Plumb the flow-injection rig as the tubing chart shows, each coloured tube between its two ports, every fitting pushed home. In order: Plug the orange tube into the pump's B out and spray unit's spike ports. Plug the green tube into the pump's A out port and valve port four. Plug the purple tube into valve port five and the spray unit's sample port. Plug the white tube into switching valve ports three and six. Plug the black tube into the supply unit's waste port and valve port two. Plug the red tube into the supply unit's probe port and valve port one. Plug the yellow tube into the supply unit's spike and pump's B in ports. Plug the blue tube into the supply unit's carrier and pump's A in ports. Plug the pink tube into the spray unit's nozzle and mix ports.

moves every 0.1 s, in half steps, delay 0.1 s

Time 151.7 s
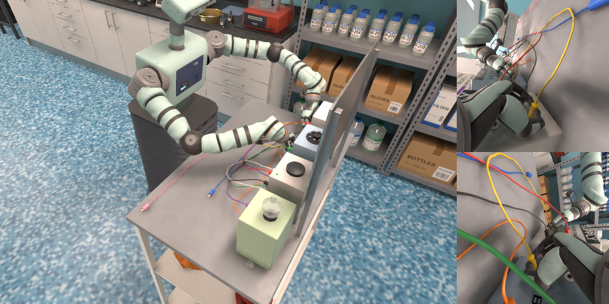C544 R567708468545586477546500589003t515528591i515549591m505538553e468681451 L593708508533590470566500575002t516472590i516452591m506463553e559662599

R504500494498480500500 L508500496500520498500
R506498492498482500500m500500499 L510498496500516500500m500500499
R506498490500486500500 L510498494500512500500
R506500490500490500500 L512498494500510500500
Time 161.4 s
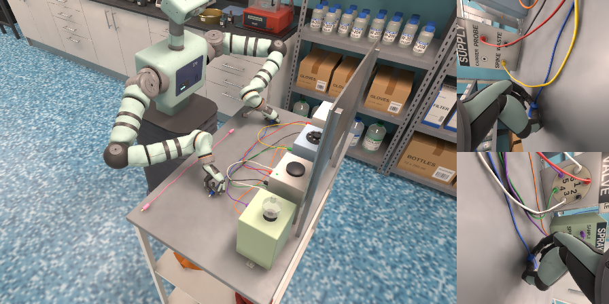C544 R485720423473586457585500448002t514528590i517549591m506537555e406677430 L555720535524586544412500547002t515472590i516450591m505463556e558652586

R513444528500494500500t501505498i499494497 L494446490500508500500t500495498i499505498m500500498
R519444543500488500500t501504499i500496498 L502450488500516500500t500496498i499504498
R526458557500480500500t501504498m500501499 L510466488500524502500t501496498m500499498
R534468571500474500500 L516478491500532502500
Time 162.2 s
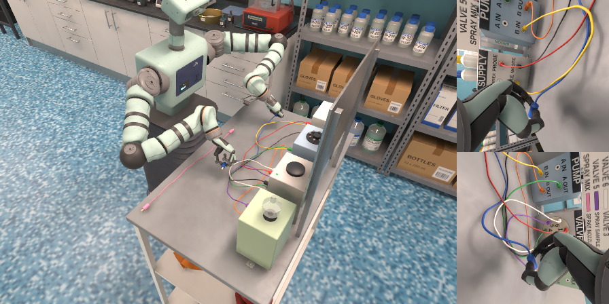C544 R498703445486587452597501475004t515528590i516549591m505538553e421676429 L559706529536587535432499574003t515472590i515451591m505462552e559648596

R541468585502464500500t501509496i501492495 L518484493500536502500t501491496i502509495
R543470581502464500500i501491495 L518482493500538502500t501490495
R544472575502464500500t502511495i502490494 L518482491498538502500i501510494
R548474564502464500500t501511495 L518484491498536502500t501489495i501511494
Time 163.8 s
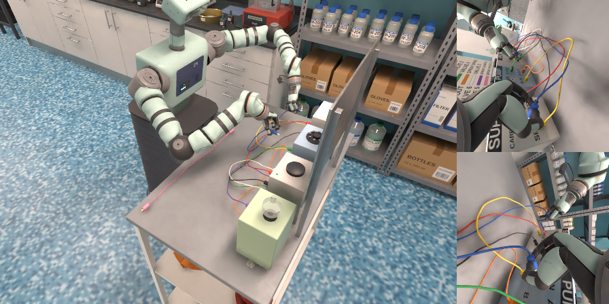C544 R551691477536589471562501578003t514528590i515549592m505538553e462678445 L579692517542589481542499591002t515471590i515451591m505462552e557645616

R551506480500486498500 L537498475498520500500
R543510475500492498500 L537506475500512500500
R533510475 L531506477
R519506481 L521504485
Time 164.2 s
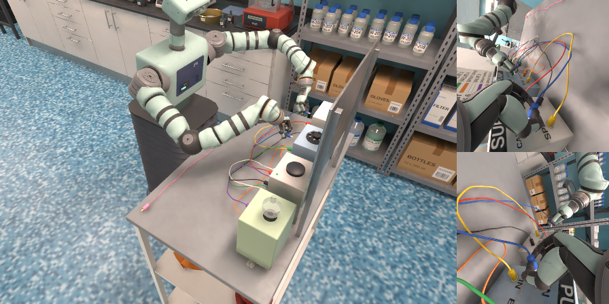C544 R562693473539589475554500584003t514528590i515549592m505538553e468677449 L587693512538589475555500584002t515471590i515451591m505462552e559650608

hold
R498496498t501509496i502490494 L498496500t501491496i502510495
Rt501506498i501493496 Lt500494498i501507497
Rt501504499i501494497 Lt501495498i501505497
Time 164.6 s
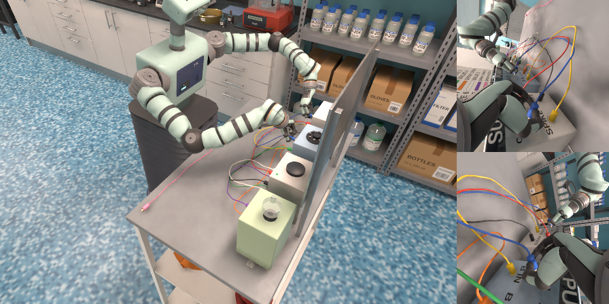C544 R564693471539589475554500584003t514528590i515549592m505538553e468677450 L589694510538589475555500584002t515471590i515451591m505462552e559651607

hold
Rt501505498
R496500498 Lt500495498i501506497
hold
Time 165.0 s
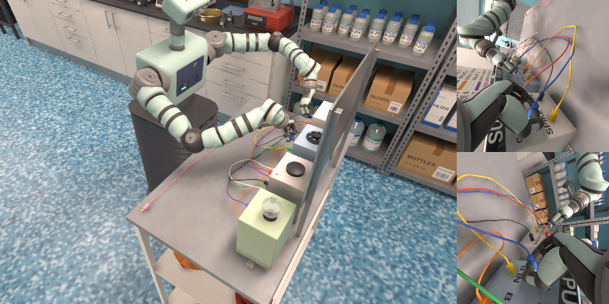C544 R564693471539589475554500584003t515528591i515549592m505538553e468677450 L590694510539589475554500584002t515472590i516451591m505462552e559651607

R496496498
hold
hold
R500496498 L502496498502502502500
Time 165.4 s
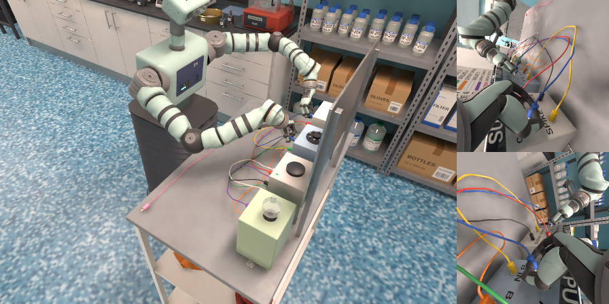C544 R564694471539589475554500584003t515528591i515549592m505538553e468677449 L589694510539589475554500584002t515472590i515451592m505462552e559651607

R504496496500498500500 L506496494504502506500
R506496496 L506496492504502506500
R506496496500498498500 L504496494504504504500
R504496496 L502494496
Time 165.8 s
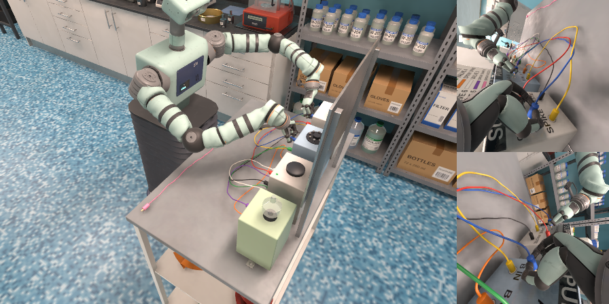C544 R565694470539589475553500585003t515528591i515549592m505538553e469676450 L591694509535591476555500583002t515472590i515451592m505462552e559651604

R502496496 L502496496
R504496496 L504496496
R504496496 L504496496
R502496498
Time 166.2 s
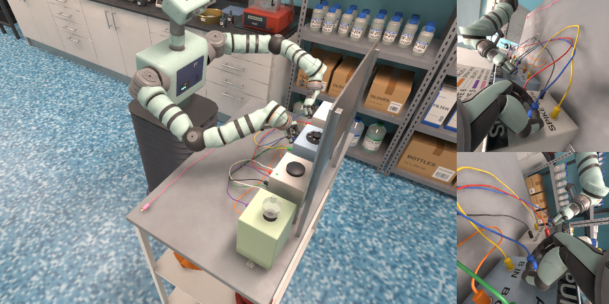C544 R567693469540588476553500585003t515528591i515549592m505538553e470676451 L592693508534591477557500582002t515472590i515451592m505462552e559652601

L500498498
Rt499506498i501493496 Lt500493498i501508496
Rt500507497i502492495 Lt500492497
R498498498498498500500t500510496i502490494 Lt501489495i503511493m500500501
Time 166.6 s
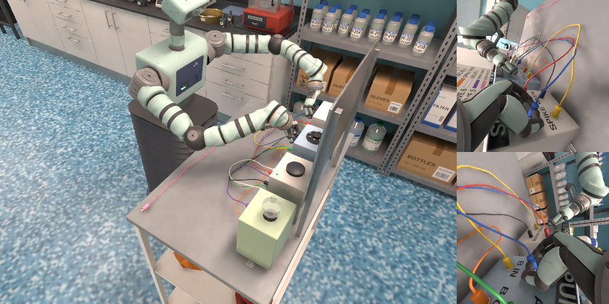C544 R567693469540588475553500585003t515528591i515549591m505538553e471675451 L593693508534591477557500582003t515472590i515451592m505462552e559652601

R498500498498490498500t501516491i503485489m500499501 L500500500498506498500t502483491i504517489
R498500498498482498500t501518490i503484488 L500500500498516496500t502479487i503520485
R500500494498478498500t501520489i504482487 L500500498498522498500i499518487
R502498492500476498500t502521487i504481485m500500499 L504498496500522500500i502519486
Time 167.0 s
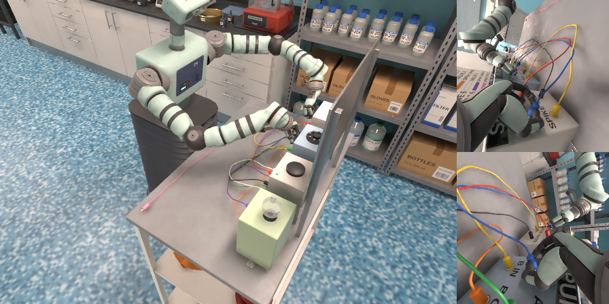C544 R567694469543588477547500589002t516528590i516548591m506538553e471675452 L593694508534590474561500579001t515471590i518452591m505462553e559653600

R504498490500482500500 L508496494500516500500t503479487i504519485
R506500490500488500500t501521487 L510498494500512498500m500500499
R508500490500490500500 L510498494500510498500
R508498490 L510496492500506500500
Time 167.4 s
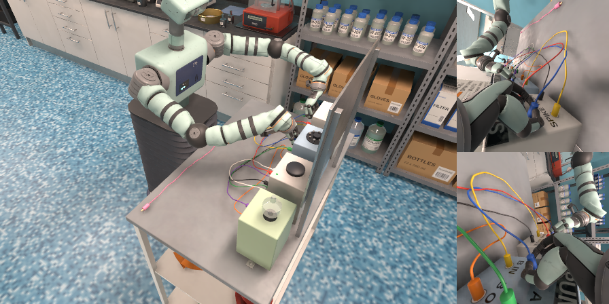C544 R568694468546587484533500595002t517529590i516549591m506538552e474673454 L594694508530590469572500569001t516470590i516452591m505462553e559655595

R510498490500506502500 L510496490502496502500
R512500492502514502500 L512496488502488502500
R510500492502512502500 L510496488500490502500
R508500492
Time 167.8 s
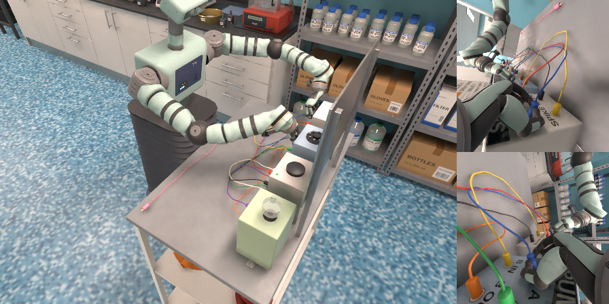C544 R569693468545588482537500593001t518529590i516549591m506538552e474673454 L594694507530591471570500572001t517470590i516452591m505462552e559655594

L508498494500498500500
hold
hold
R500498498 L502496500e500492498
